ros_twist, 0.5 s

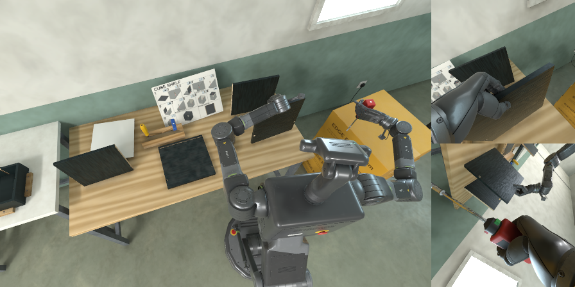R 513 -514 1089, 100 0 -1, 0 100 -3, 0, tips 15 33 121, 22 54 124, 5 41 116, -12 49 120, -28 101 104. L 564 -102 1053, 6 -34 -94, -99 -11 -2, 8, tips 16 -34 124, 21 -58 126, 3 -56 125, -13 -53 122, -28 -53 109. Base. Camera -203 323 2033, 51 -4 -86, -11 -99 -2

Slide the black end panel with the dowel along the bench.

right_twist: {linear: {x: 0.000, y: 0.000, z: 0.000}, angular: {x: 0.00, y: 0.00, z: 0.00}}
right_gripper: {position: 0.000}
right_thumb: {thumb_x: 0.000, thumb_y: 0.000, thumb_z: 0.000}
right_index: {index_x: 0.000, index_y: 0.000, index_z: 0.000}
right_middle: {middle_x: 0.000, middle_y: 0.000, middle_z: 0.000}
right_ring: {ring_x: 0.000, ring_y: 0.000, ring_z: 0.000}
right_little: {little_x: 0.000, little_y: 0.000, little_z: 0.000}
left_twist: {linear: {x: -0.178, y: -0.027, z: -0.007}, angular: {x: -0.01, y: -0.04, z: -0.09}}
left_gripper: {position: 0.000}
left_thumb: {thumb_x: -0.002, thumb_y: 0.000, thumb_z: 0.000}
left_index: {index_x: 0.000, index_y: 0.000, index_z: 0.000}
left_middle: {middle_x: 0.000, middle_y: 0.000, middle_z: 0.000}
left_ring: {ring_x: 0.001, ring_y: 0.002, ring_z: -0.001}
left_little: {little_x: 0.002, little_y: 0.002, little_z: 0.000}
cmd_vel: {linear: {x: 0.000, y: 0.000}, angular: {z: 0.000}}
